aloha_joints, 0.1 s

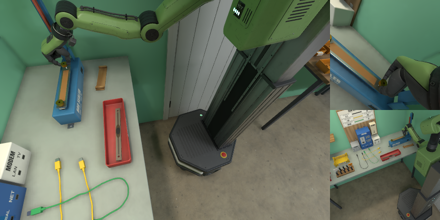R joints 47 11 63 -72 -3, 711 -287 937, -1 -16 -99, 100 -9 0, 10, tips 15 28 124, 15 62 125, 7 45 63, -10 43 56. Torso joints 728. Base. Camera 506 366 1419, -22 -50 -84, -94 35 4
[0.816, 0.186, 1.093, -1.265, -0.057, 0.11, 0.015, 0.028, 0.124, 0.015, 0.062, 0.125, 0.007, 0.045, 0.063, -0.010, 0.043, 0.056, 0.728, 0.000, 0.000, 0.000]

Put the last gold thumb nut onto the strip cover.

[0.818, 0.186, 1.096, -1.270, -0.058, 0.00, 0.017, 0.042, 0.120, 0.017, 0.048, 0.121, 0.007, 0.045, 0.063, -0.010, 0.044, 0.056, 0.728, 0.000, 0.000, 0.000]
